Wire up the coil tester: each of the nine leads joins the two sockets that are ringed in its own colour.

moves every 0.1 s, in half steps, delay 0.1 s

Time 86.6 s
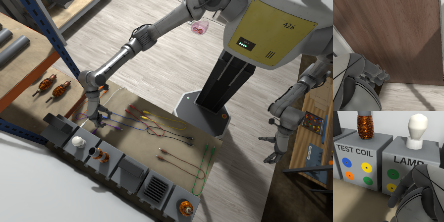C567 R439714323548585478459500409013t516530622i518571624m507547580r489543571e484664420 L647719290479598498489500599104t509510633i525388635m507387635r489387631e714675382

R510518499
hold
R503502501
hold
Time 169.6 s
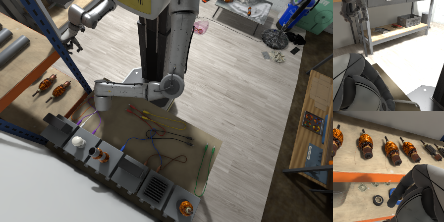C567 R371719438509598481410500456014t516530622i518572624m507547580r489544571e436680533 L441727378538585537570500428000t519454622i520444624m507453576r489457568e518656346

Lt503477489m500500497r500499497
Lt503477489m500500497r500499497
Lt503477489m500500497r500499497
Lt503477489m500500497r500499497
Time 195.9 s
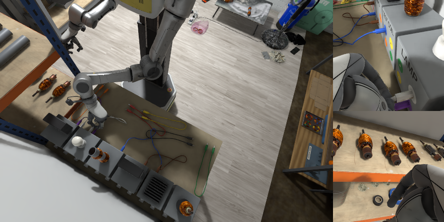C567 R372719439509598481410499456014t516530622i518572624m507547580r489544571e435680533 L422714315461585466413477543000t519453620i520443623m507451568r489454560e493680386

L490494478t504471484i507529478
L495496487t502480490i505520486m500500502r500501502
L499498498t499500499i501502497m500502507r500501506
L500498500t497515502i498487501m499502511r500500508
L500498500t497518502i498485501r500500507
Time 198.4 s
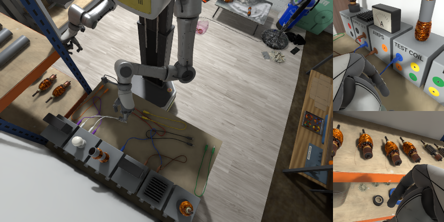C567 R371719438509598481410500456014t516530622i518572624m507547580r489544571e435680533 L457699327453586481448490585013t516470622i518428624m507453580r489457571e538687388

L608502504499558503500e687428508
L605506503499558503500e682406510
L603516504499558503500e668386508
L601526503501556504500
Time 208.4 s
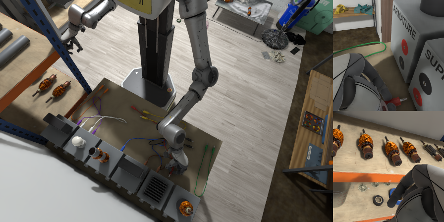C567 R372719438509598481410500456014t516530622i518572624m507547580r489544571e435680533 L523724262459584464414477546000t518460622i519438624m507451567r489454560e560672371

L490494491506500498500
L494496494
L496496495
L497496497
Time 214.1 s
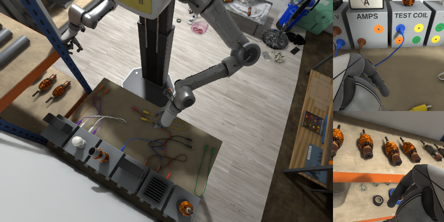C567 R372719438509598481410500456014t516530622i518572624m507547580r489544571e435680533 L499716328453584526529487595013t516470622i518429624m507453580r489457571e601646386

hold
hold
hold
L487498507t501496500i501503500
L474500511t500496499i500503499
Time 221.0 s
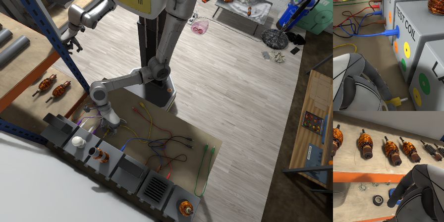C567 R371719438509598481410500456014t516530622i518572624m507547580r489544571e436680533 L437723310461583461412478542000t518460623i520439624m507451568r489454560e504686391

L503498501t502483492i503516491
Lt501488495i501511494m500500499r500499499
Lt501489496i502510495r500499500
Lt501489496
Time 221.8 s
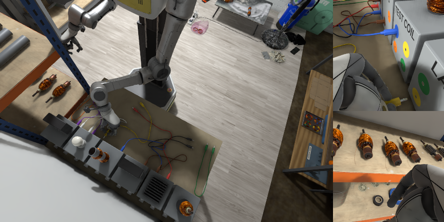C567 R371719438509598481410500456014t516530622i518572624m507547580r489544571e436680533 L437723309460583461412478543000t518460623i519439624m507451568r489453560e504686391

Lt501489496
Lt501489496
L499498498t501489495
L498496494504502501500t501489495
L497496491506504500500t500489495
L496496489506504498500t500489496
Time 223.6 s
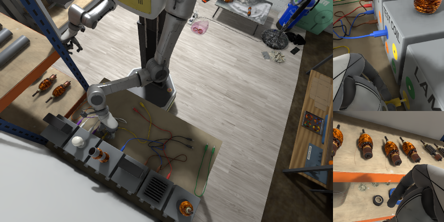C567 R371719438509598481410500456014t516530622i518572624m507547580r489544571e436680533 L435723305460585465413477544000t518460622i519439623m507451568r489453560e502683386

L499498496t500485494
L498498494t500483493i503515492
L497498491t501480491i504517490
L496498489t501477490i504520488
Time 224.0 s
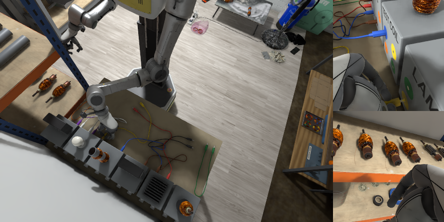C567 R371719438509598481410500456014t516530622i518572624m507547580r489544571e436680533 L435723305460585465413477544000t518460622i519439623m507451568r489453560e501683386

L493498487t502474488i505522486
L493498487t502472486i505525484
L492498484500500500500t503469483i506527481
L492500484t503470483
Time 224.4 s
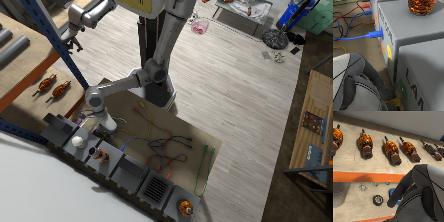C567 R372719438509598481410500456014t516530622i518572624m507547580r489544571e435680533 L434723303460585465413477544000t518460623i519439623m507451568r489453560e500682384

Lt504470483
Lt504469484
Lt504469484
Lt504469484
L497498491t502484493i503515492
L499498496t500500499i500501500
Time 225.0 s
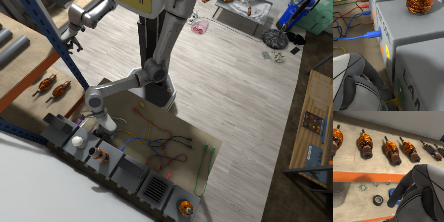C567 R372719438509598481410500456014t516530622i518572624m507547580r489544571e435680533 L433723302461585466413477544000t518460622i519439623m507451568r489453560e499682384

L502498499t500501500i500499500
Lt500501500
L501500504t500501500i500499500
Lt500501500i500499500
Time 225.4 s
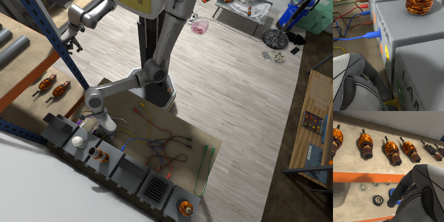C567 R371719438509598481410500456014t516530622i518572624m507547580r489544571e435680533 L433723302460585466413477544001t518462622i519438623m507451568r489453560e500682384

Lt499505500i499495500m500500501
L503498501t499509500i499490500m500501506r500502505
L506490504t499507500m500502508r500503507
L512476509i499495500m500502508r500501507
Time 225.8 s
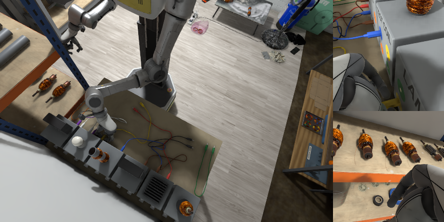C567 R371719438509598481410500456014t516530622i518572624m507547580r489544571e436680533 L433723302460585466413477544011t517468622i518431623m507452571r489454562e500682384

L517462519m499500506r500501506
L521448531i500501500m499500504r500501505
L527442541499506498500t500499500e528514513
L534444547499516496500m500500502e548518515
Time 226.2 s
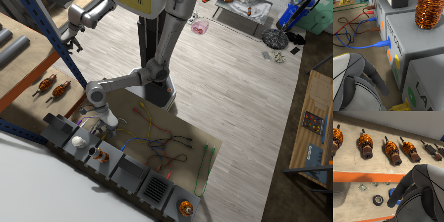C567 R371719438509598481410500456014t516530622i518572624m507547580r489544571e436680533 L437715307460585466413477544014t516470622i518428623m506453579r489456570e502684386

L539456544495526493500e562518512
L537472533494532494500
L531486523494530494500
L524494515496524495500
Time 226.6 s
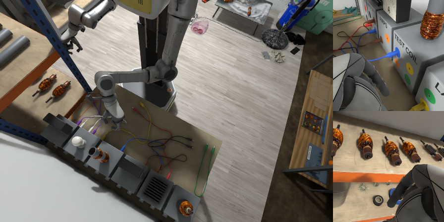C567 R371719438509598481410500456014t516530622i518572624m507547580r489544571e435680533 L444707315458586470422482560013t516470622i518428623m507453580r489456571e514687389

L524494513496524495500
L529494515494530496500
L536494519492538496500e587498499
L547494524492546496500e609492497
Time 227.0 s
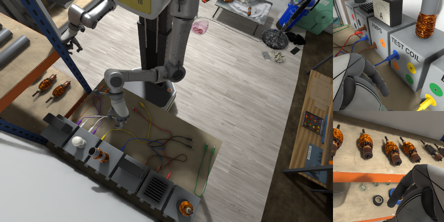C567 R371719438509598481410500456014t516530622i518572624m507547580r489544571e435680533 L449706318456586475434487574012t516470622i518428623m507453580r489456571e525688390

L552494526492554496500e625484498
L555496529493558498500e635472499
L555498529494560502500e639460497
L557498529496560501500e640446493
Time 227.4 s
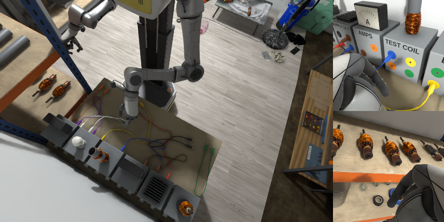C567 R372719438509598481410500456014t516530622i518572624m507547580r489544571e435680533 L459705324451586489467493594012t516470622i518428623m507453580r489456571e549685389

L556498527497560503500e634432489
L554498527497560503500e627416482
L554500527497560503500
L555502529497560503500
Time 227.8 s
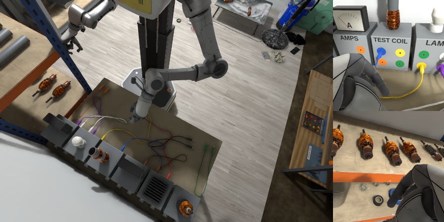C567 R372719438509598481410500456014t516530622i518572624m507547580r489544571e435680533 L470706330450586508508496600012t516470622i518428623m507453580r489456571e576672387

L553508530499560503500
L551512529499560504500
L550516527499560504500
L549520525499558504500
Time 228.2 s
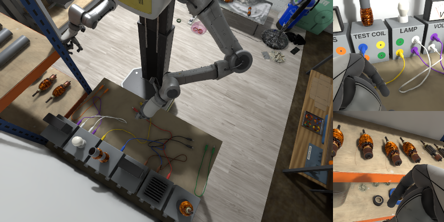C567 R372719438509598481410500456014t516530622i518572624m507547580r489544571e435680533 L480708337455585527549498587012t516470622i518428623m507453580r489456571e594651380

L543526525499550504500
L533536522499542503500
L520538520499530503500
L509536514500516500500
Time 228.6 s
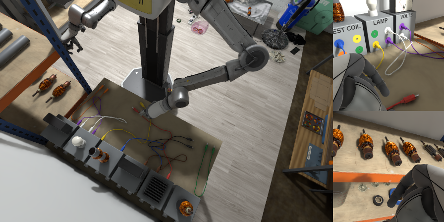C567 R372719438509598481410500456014t516530622i518572624m507547580r489544571e435680533 L489714343465585539575500566012t516470622i518428623m507453580r489456571e597630367

L501526510
L498510507500502500500
hold
hold
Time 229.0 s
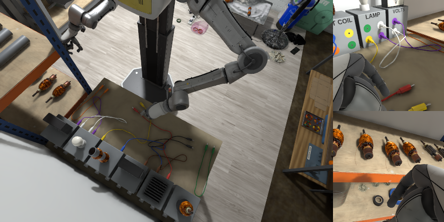C567 R372719438509598481410500456014t516530622i518572624m507547580r489544571e435680533 L489719345466585541578501563012t516470622i518428623m507453580r489456571e595629364

hold
hold
hold
L497498503
hold
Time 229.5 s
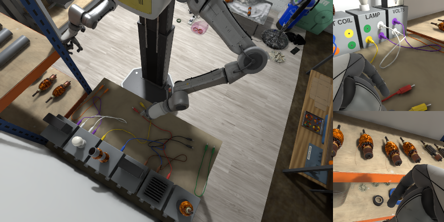C567 R372719438509598481410500456014t516530622i518572624m507547580r489544571e435680533 L489719344466585541578501563012t516470622i518428623m507453580r489456571e595629363

L497498503
hold
hold
L494502513t500498500i500501500
L485506524500498500500t501496500i501505500
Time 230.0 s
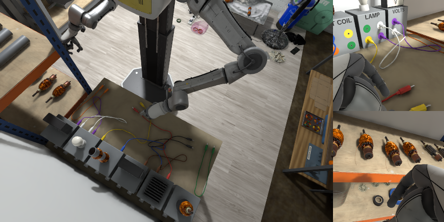C567 R372719438509598481410500456014t516530622i518572624m507547580r489544571e435680533 L489719345466585541578501563012t516470622i518428623m507453580r489456571e595629363

L475510537499496498500t501493498i501507498m500500499r500500499
L469514543499494498500t500499500i500501500m500499500r500501500
L469520543500494500500t500499500i500501500
L475526537500494500500t500493498i501507498m500500499r500500499
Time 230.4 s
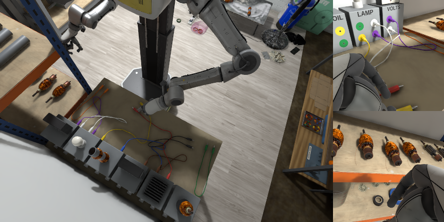C567 R372719438509598481410500456014t516530622i518572624m507547580r489544571e435680533 L484722352466585540576500565006t517465622i519432623m507453580r489457571e595639370

L485528522t500500501i500500501m500500501r500499500
L492528513t500501501i500499501
L498526505m500500501r500500501
L499522503
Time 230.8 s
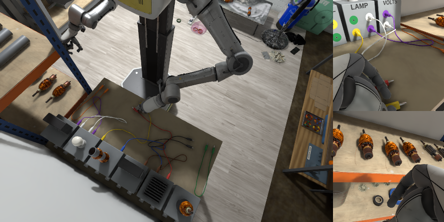C567 R372719438509598481410500456014t516530622i518572624m507547580r489544571e435680533 L481728356465585540575500566005t517464622i519433624m507453580r489456571e594648376

L499512503t500501500
L499502503
hold
Li499500500
Lt500499500i499502500
Lt501495500i500505500
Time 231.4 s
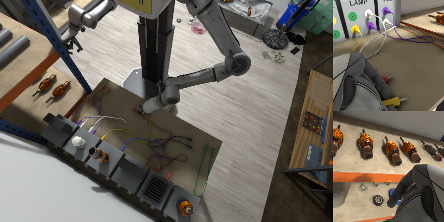C567 R372719438509598481410500456014t516530622i518572624m507547580r489544571e435680533 L481730356465585540575500566006t517465622i518433624m507453580r489457571e593650377

hold
Lt501495500i501505500
Lt500497499i501504498
Lt501489496i502512494m500500497r500500497
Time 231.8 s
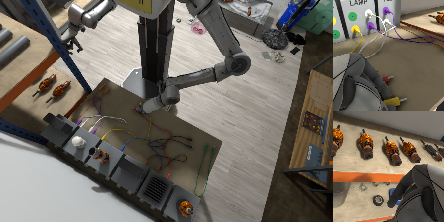C567 R372719438509598481410500456014t516530622i518572624m507547580r489544571e435680533 L481730356465585540575500566000t518461623i519436624m507453580r489457571e593650377

Lt502482491i504518489
Lt501487495i502512494m500500496r500500497
Lt501491497i502508497m500500497r500500497
Lt500491497m500500497r500500497
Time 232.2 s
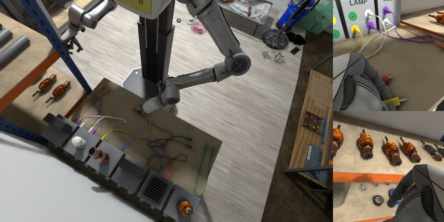C567 R372719438509598481410500456014t516530622i518572624m507547580r489544571e435680533 L481730356465585540575500566000t518460622i519438623m507453576r489456568e593650377

Lt500491497i501508496m500500497r500500497
Lt501491497m500500497r500499497
hold
L501496502t501491497m500500497r500499497
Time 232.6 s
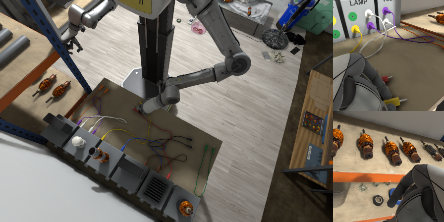C567 R372719438509598481410500456014t516530622i518572624m507547580r489544571e435680533 L481730356465585540575500566000t518461622i519438623m507453573r489456564e593650377

L503484497
L508468493t501491496m500500497r500499497
L510452486500496500500
L506442481500490500500t501491496m500499498r500499499e518470498
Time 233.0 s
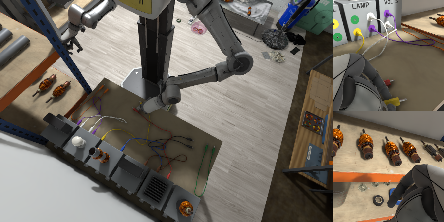C567 R372719438509598481410500456014t516530622i518572624m507547580r489544571e435680533 L482726355465585540575500567000t518461622i519438623m507453569r489455561e594648376

L498440475500476500500e516502526
L487440469500460500500e507542555
L479444465500448500500t501490497i502509496m500499499r500499500
L475448460497442499500t501488496i502511495
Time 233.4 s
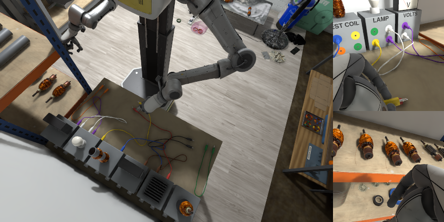C567 R372719438509598481410500456014t516530622i518572624m507547580r489544571e435680533 L480714348458585532560499580000t518461622i519438623m507452568r489454561e597648381

L475458458497438499500t501486494i502513493m500499500
L472470457498438501500t502483493i503515492
L470480458500438500500t502482492i504517491
L471490459499438498500t502480491i504519489e395592546
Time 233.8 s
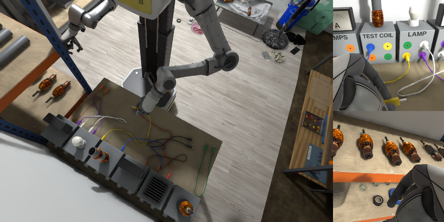C567 R372719438509598481410500456014t516530622i518572624m507547580r489544571e435681533 L475706338448585512522500598000t518460622i520438623m507451568r489453560e588667395

L471496459497438499500t502480491e384582539
L468498458497438499500t502479491i504519489e377574531
L466500459499438498500t502479490e368564522
L466500459499438498500t502479490e364552512
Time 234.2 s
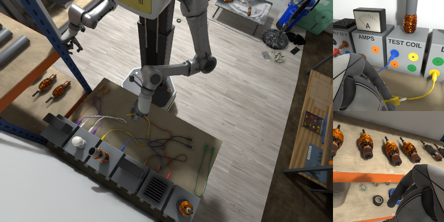C567 R372719438509598481410500456014t516530622i518572624m507547580r489544571e435680533 L469705328448585489479500598000t518460622i519438623m507451568r489453560e567683403

L466500459499438498500t502479490e363538504
L466500459499438498500t502479490e365526495
L464502460499438498500t502479490e377510471
L464502460499440498500t502479490e390498454
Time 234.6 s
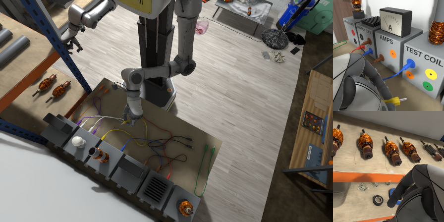C567 R371719438509598481410500456014t516530622i518572624m507547580r489544571e435680533 L463705319458585469440500580000t518460622i519438623m507451568r489453561e540691404

L465504455499442498500t502479490e390490452
L466506453500446500500t502479490e389484461
L466516453500460500500t502479490e406480463
L468526452499474498500t502479490e430478463
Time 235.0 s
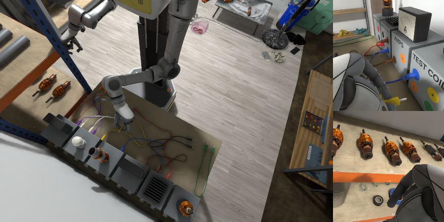C567 R371719438509598481410500456014t516530622i518572624m507547580r489544571e435680533 L457707308473585455414500551000t518460622i519438623m507451568r489453561e517690395

L477528459499486498500t502479490
L485520469t502479490
L493510486t502479490
Lt502479490
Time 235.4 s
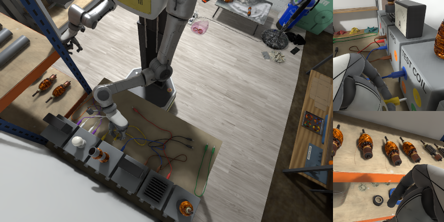C567 R371719438509598481410500456014t516530622i518572624m507547580r489544571e436680533 L452712300478585453410501543000t518460622i519438623m507451568r489453561e507686389

Lt502484494i503515493m500500499r500500499
Lt501490496i501509496
Lt501491497i500508497
Lt501491496
